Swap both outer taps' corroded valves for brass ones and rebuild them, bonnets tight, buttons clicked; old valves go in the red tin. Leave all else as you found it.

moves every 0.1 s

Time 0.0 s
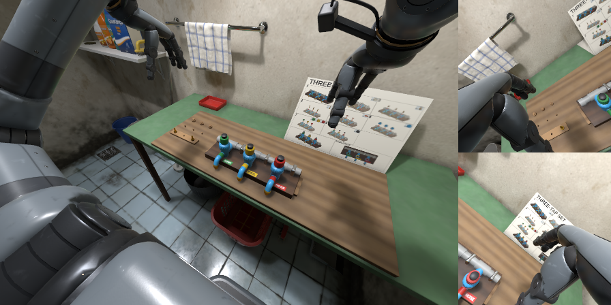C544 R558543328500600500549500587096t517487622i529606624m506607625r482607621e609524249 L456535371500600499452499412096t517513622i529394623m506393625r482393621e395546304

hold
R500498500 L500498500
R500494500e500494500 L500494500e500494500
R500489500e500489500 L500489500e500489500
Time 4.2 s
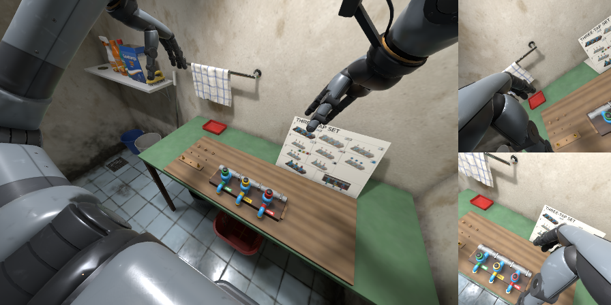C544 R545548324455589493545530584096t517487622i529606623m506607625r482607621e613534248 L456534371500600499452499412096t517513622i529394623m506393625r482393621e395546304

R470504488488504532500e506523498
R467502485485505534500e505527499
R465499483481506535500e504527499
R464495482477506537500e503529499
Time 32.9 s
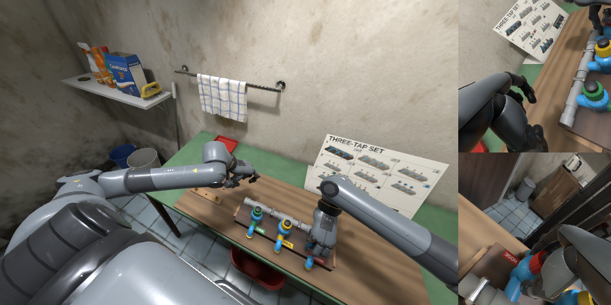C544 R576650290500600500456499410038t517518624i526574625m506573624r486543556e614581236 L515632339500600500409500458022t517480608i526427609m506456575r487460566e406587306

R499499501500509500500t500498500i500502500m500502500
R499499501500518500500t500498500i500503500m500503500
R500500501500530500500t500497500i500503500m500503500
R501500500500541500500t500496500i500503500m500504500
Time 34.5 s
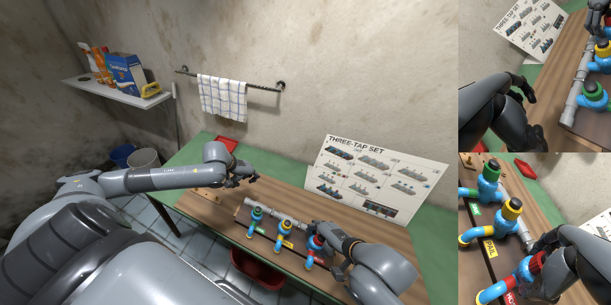C544 R576651291499600499490501599049t517514624i526579625m506579624r487540567e606594182 L515632339500600500409500458022t517480608i526427609m506456575r487460566e406587306

R500500499500556500500
R500500499500556499500
R500501500500556499500
R499501500500556499500e447538535
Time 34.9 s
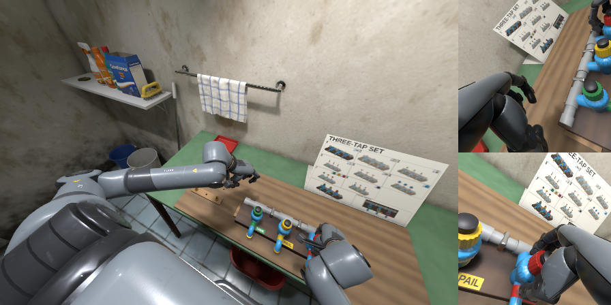C544 R577650290499600501574501567049t517514624i526579625m506579624r487540567e582617185 L515632339500600500409500458022t517480608i526427609m506456575r487460566e406587306

R499501500499553499500
R498500500499548499500
R498499500499532499500
R499499499499513499500 L500500500
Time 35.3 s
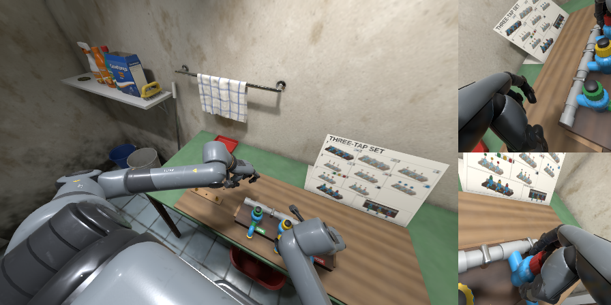C544 R576650290500600500599500516049t517514624i526579625m506579624r487540567e565626199 L515632339500600500409500458022t517480608i526427609m506456575r487460566e406587305

R500500499
hold
R500500500500500500500t500502500i500498500m500499500
Rt500505500i500495500m500495500
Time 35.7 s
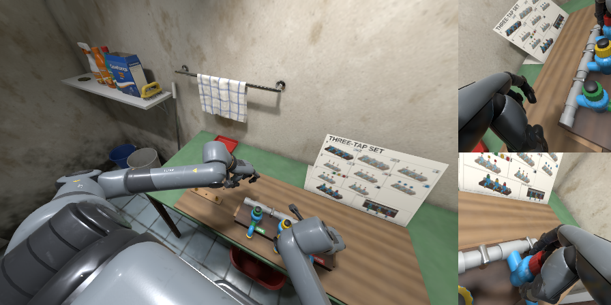C544 R576650290500600500599500516048t517514624i526579625m506579624r487540567e564626201 L515632339500600500409500458022t517480608i526427609m506456575r487460566e406587306

R500500500500498500500
R500500500500496500500t500505500i500495500m500495500e507498497
R500500499500494500500t500501500i500499500m500501500
R501500500500489500500t500508499i500497500m500498500r500500498
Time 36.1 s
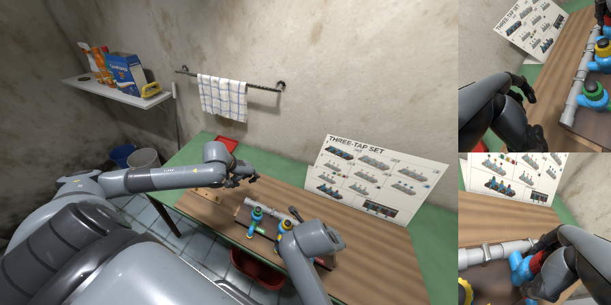C544 R576650290500600500598500521041t517517624i526575625m506574624r487540567e566625199 L515632339500600500409500458022t517480608i526427609m506456575r487460566e406587305

R501500500500482500500t500515497i500494499m500495499r500500497
R501499500500471500500t501520496i499491498m500492498
R502499500500460500500r500500497e538480469
R502499500500451500500t501520496i499489498m500492498r500500497
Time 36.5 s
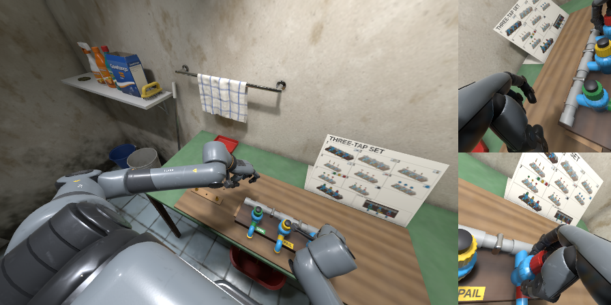C544 R576651290500600499575500566037t517520623i526573624m506572624r487540563e577621190 L515632339500600500409500458022t517480608i526427609m506456575r487460566e406587305

R502499500500447500500
R501498501501445500500r500500497e555454477
R501498501501444500500t501519496i499490498m500493498
R501498501501444500500t501517496i499491498m500494498r500500497
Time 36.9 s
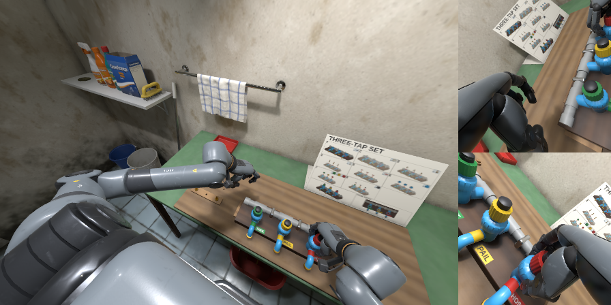C544 R576651290500600499503501600036t517520624i526573625m506572624r487540560e599602181 L515632339500600500409500458022t517480608i526427609m506456575r487460566e406587306

R501498501500446500500t501514498i499493499m500495499r500501497
R501498502500449500500t501513498m500496499
R501498502500451500500t501512498r500501499e531456533
R502498502500452500500t500512498i500494499r500501499
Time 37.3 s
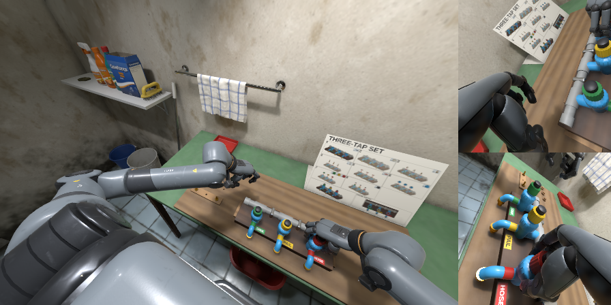C544 R576651290501600499433501574037t518520624i526574625m506572624r487542557e617580191 L515632339500600500409500458022t517480608i526427609m506456575r487460566e406587306

R501498502500451500500t499510498m500497499
R500498502500449501500t499509498r500501499
R500498502500446501500
R499498502500444500500t499510498m500496499
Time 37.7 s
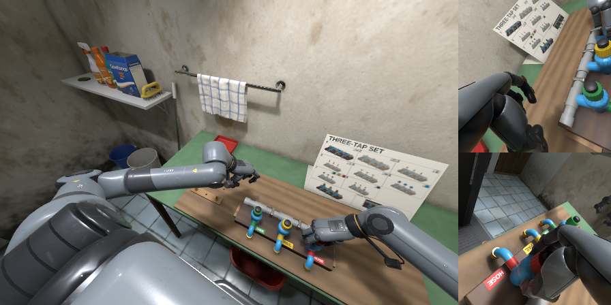C544 R576651290500600500400500506037t518520623i526574625m506573624r486543556e620579207 L515632339500600500409500458022t517480608i526427609m506456575r487460566e406587306

R498498501500444499500t500513498i499492499m500494499
R498498501499444499500t500515497i499491498m500493498
R498498501499443499500m500494498
R498499501500447499500
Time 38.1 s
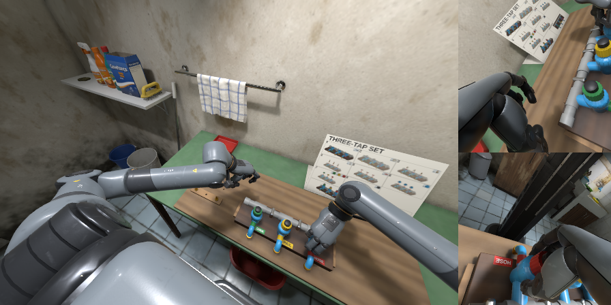C544 R576651290500600500428500431036t517520624i526573625m506572624r486543556e617582227 L515632339500600500409500458022t517480608i526427609m506456575r487460566e406587305

R498499500500457499500t500514498
R499498500500470499500
R499499501499485500500
hold
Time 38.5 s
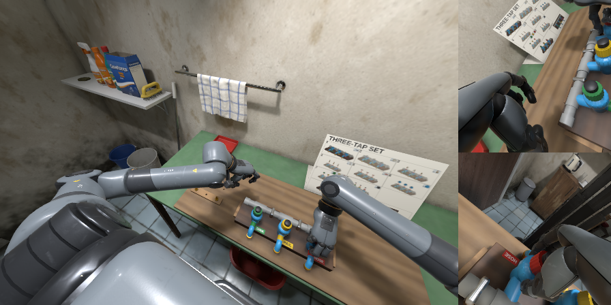C544 R576650290499600500457499410036t517520624i526573624m506572624r486543556e614582235 L515632339500600500409500458022t517480608i526427609m506456575r487460566e406587306

R499499501500499500500t500512498i500493499m500496499
hold
Rt500508499i500495500m500497500
R499499500500501499500t500502500i500499500m500499500
R499499500500504500500t500499500i500500499m500500499
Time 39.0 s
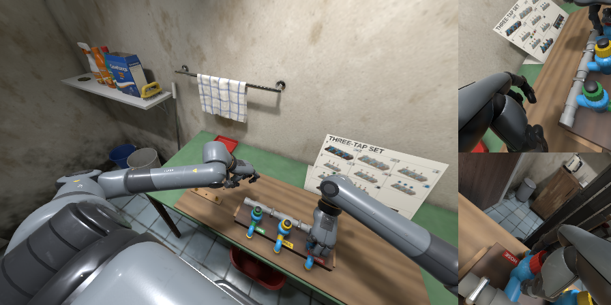C544 R576650290500600500457500410038t518519624i526574625m506573625r486543556e614582236 L515632339500600500409500458022t517480608i526427609m506456575r487460566e406587306

R499499500500508500500t500499500i500501500m500501500
R499499500500515500500t500498500i500502500m500502500
R500500500500527500500t500498500i500502500m500503500e507497484
R501500500500539500500t500495500i500504500m500505500r500499503
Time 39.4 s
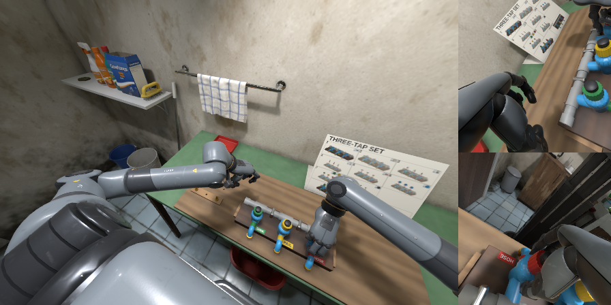C544 R576650290500600500436500423042t517517624i526576625m506575624r486543556e616582231 L515632339500600500409500458022t517480608i526427609m506456575r487460566e406587305

R502500500500549501500t500497500i500502500r500498506
R502500499501554501500i500502500r500497507 L501500499
R502499499501556501500t500500499r500499506
R502499500500556501500m500501500r500500505
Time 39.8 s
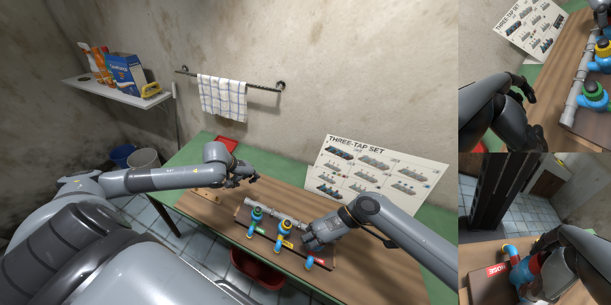C544 R576650290501600500401501489048t517514624i526579625m506578624r487540563e619581214 L515632339500600500409500458022t517480608i526427609m506456575r487460566e406588306

R502500500500555501500
R501500500501554501500
R500500499501552501500e494498457
R499500498501549501500e487512460
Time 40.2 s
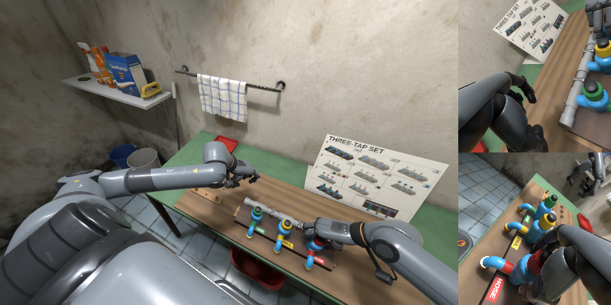C544 R576650290500600499423501564049t517514623i526579625m506579624r487540566e619578195 L515632339500600500409500458022t517480608i526427609m506456575r487460566e406588305

R499500499501548500500 L499500500
R498500499501548500500
R499500500501550500500
R500501499501553500500
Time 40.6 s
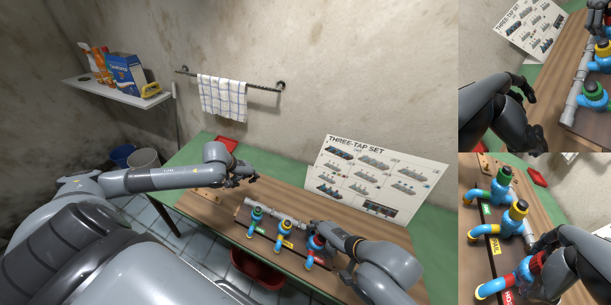C544 R576650290499600499485501599049t517514623i526579625m506579624r487541566e608592182 L514632339500600500409500458022t517480608i526427609m506456575r487460566e406587306

R501501499501556499500
R500500499500557499500
R500500500500557499500
R499501500500556499500
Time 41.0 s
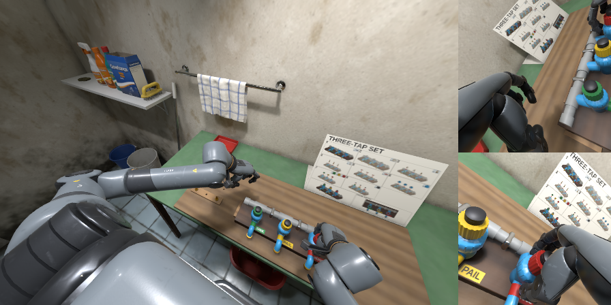C544 R577650290499600500564501577049t517514623i526579625m506579624r487541566e584616185 L515632340500600500409500458022t517480608i526427609m506456575r487460566e406587306

R499501500499554499500
R499500500499550500500e456522542
R498499500499536499500
R499500499499516499500
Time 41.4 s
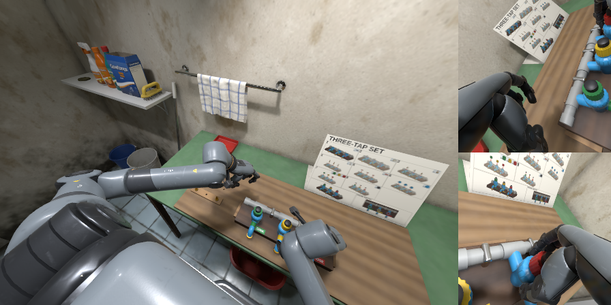C544 R576650290499600501597501523049t517514623i526579625m506579624r487541566e565626199 L515632339500600500409500458022t517480608i526427609m506456575r487460566e406587305

R500500499
L501499499
Rt500501500
Rt500505500i500495500m500495500
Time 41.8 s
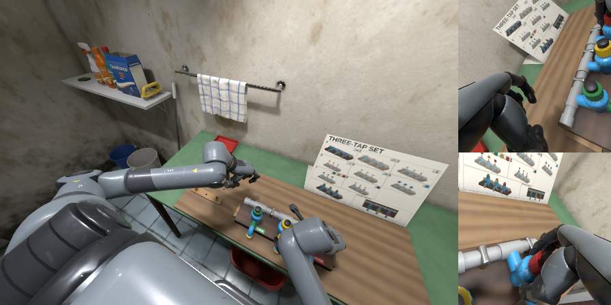C544 R576650290500600500599500516049t517514623i526579625m506579624r487541566e564626201 L515632340500600500409500458022t517480608i526427609m506456575r487460566e406588306

R500500500500499500500
R500500500500497500500i500495500m500495500
R500500500500494500500t499500500i500499500m500501500
R500500500500489500500t500506500i500498500m500498500
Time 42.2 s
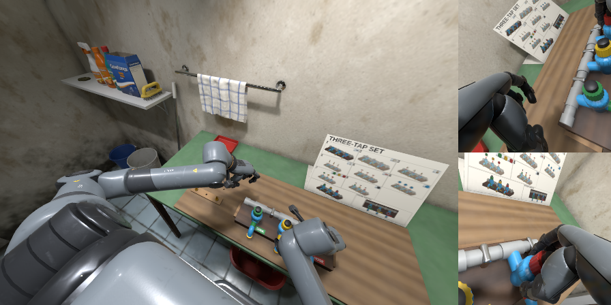C544 R576650290500600500598500520041t517517623i526575625m506574624r487541566e566626199 L515632339500600500409500458022t517480608i526427609m506456575r487460566e406587305

R501500499500484500500t500513498i500494499m500495498r500500497
R501500500500474500500t501519496i499491498m500491497
R501499500500462499500m500493498r500500497e537482470
R502499500500453499500t501519496i499490498m500492498r500500497
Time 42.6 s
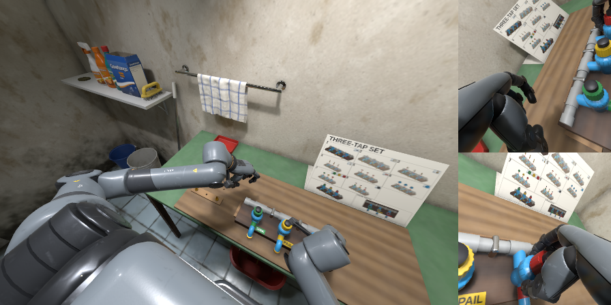C544 R576650290500600499583500556036t517520623i526573624m506572624r487541563e576621190 L515632339500600500409500458022t517480608i526427609m506456575r487460566e406587305

R502499500500447500500r500500497
R501499501501445500500r500500497e555455474
R501498501501444500500r500500497
R501498501500445500500
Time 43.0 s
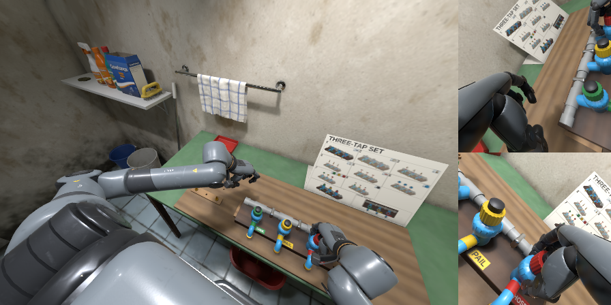C544 R576650290501600499517501599036t517520623i526573624m506572624r487541560e598603181 L515632340500600500409500458022t517480608i526427609m506456575r487460566e406587306

R500498501500446500500t502519496r500501498
R500498501501448501500
R501498501501450501500e534451531
R502498502500452500500t502518496r500501499
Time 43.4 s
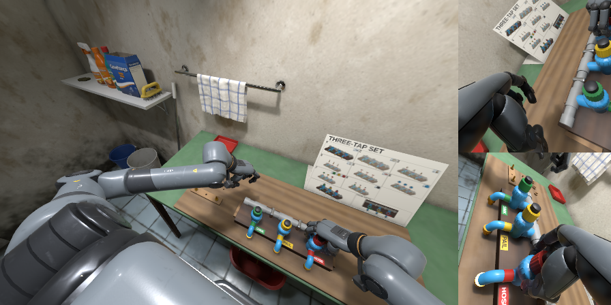C544 R576651290501600500443501582036t517520623i526573624m506572624r487542558e617580189 L515632339500600500409500458022t517480608i526427609m506456575r487460566e406587306

R501498502500451500500
R500498502500449500500
R500498502500447500500
R499498501500445500500t500517496m500493498r500501499
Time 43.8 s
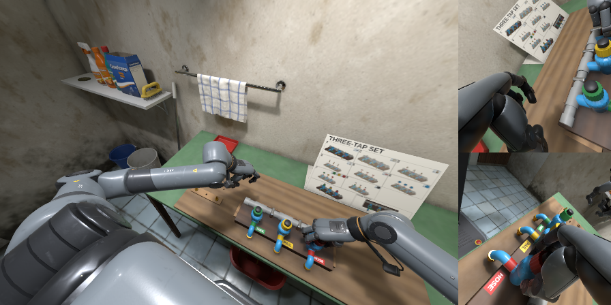C544 R576651290501600500402501521036t518520623i526574624m506572624r486542557e620578206 L515632339500600500409500458022t517480608i526427609m506456575r487460566e406587306

R499498501499444500500
R498498501499444500500
R498498501500443499500
R498498500500445499500t501516497
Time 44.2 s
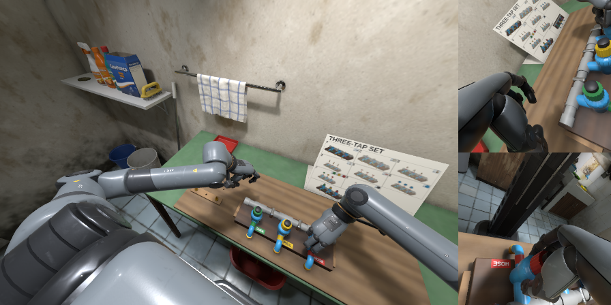C544 R576650290499600501419500441036t517520623i526574624m506572624r486543556e617582225 L515632339500600500409500458022t517480608i526427609m506456575r487460566e406587305

R498498500499455499500
R498499500499468499500
R499499500500482499500
hold
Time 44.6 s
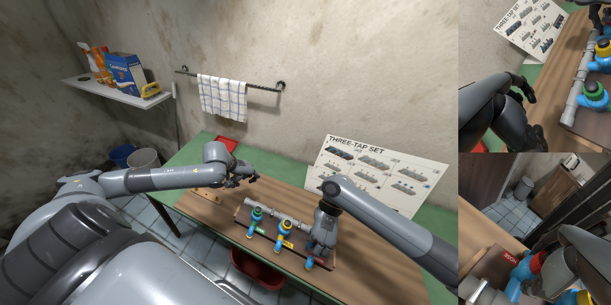C544 R576650290500600500456500410036t518520623i526573624m506572624r486543556e614582235 L515632339500600500409500458022t517480608i526427609m506456575r487460566e406587305

hold
R499499500500501500500t500512498i500493499m500496499
R499499500500502500500t500504500i500498500m500499500
R499499500500507500500t500499500i500501500m500501500
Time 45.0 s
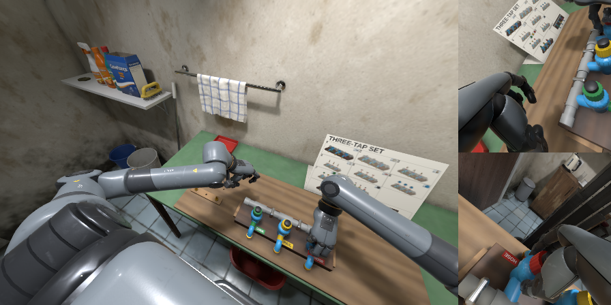C544 R576650290500600500456500410037t518519624i526574625m506572624r486543556e614582235 L515632339500600500409500458022t517480608i526427609m506456575r487460566e406587305

R499499500500514500500t500499500i500501500m500501500
R500499501500525500500t500499500i500502500m500502500
R501499501500537500500t500498500i500502500m500503500e509498476
R502500500500547501500t500496500i500504500m500504500
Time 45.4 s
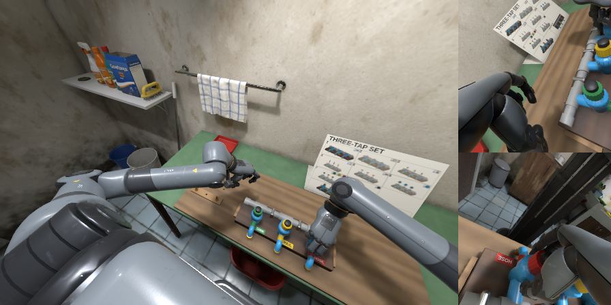C544 R576650290500600500427500432042t517517624i526576625m506574624r486543556e616582229 L515632339500600500409500458022t517480608i526427609m506456575r487460566e406587305

R502500500501553501500i500503500
R502500499501555501500t500498500m500503500r500499503
R502499499500556501500r500499505
R502499499500556501500r500499505e504487452
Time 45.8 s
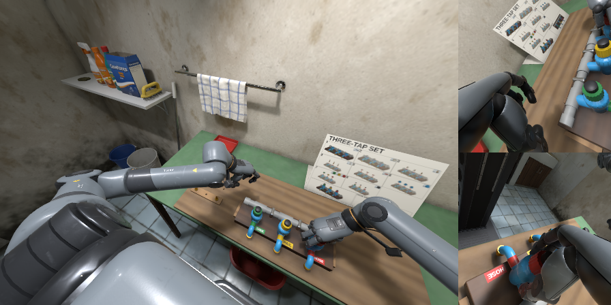C544 R576650291500600499400500506048t517514624i526579625m506578624r487542559e620580210 L515632339500600500409500458022t517480608i526427609m506456575r487460566e406587306

R501500500501555500500r500499505
R500501499501552500500r500499505e495497457
R499501498501549501500r500499504e488511459
R499500499501548501500m500501500r500499503
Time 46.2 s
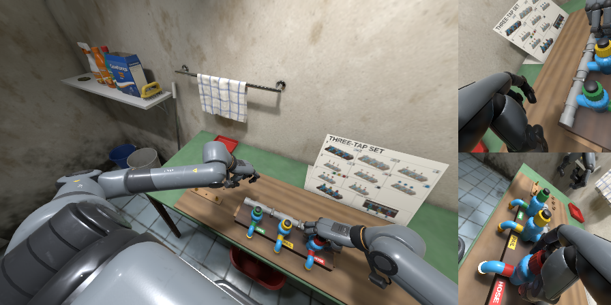C544 R576650290500600498434501575048t517514624i526579625m506578624r487541565e618579192 L515632339500600500409500458022t517480608i526427609m506456575r487460566e406587306

R499499499501547501500e472536467
R499500499501549500500
R500501499501553499500
R501501500501556499500
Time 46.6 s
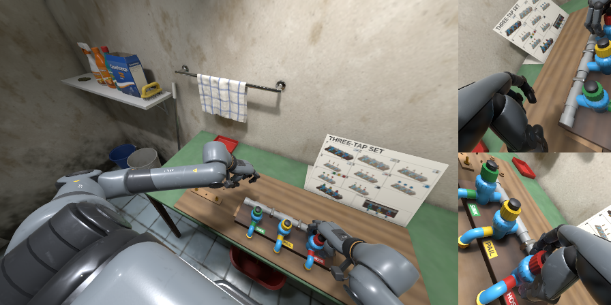C544 R576650290499600499502501600049t517514624i526579625m506579624r487540566e602599180 L515632339500600500409500458022t517480608i526427609m506456575r487460566e406587306

R500500500500556499500e443554508
R500501500500556499500
R500501500500556499500e447540532
R499501499499555499500
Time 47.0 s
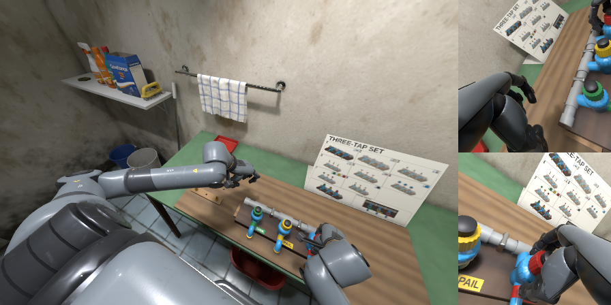C544 R577650290499600501575501566049t517514624i526579625m506579624r487540566e579619187 L515632339500600500409500458022t517480608i526427609m506456575r487460566e406588306

R498500499499551499500
R498499500499539499500e466514535
R499499500499520499500
hold
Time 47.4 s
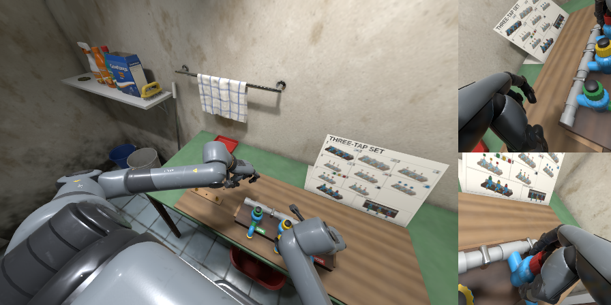C544 R576650290500600500599500516049t517514624i526579625m506579624r487540566e565626200 L515632339500600500409500458022t517480608i526427609m506456575r487460566e406587305

hold
hold
R499500500
Rt499503500i500498500m500498500
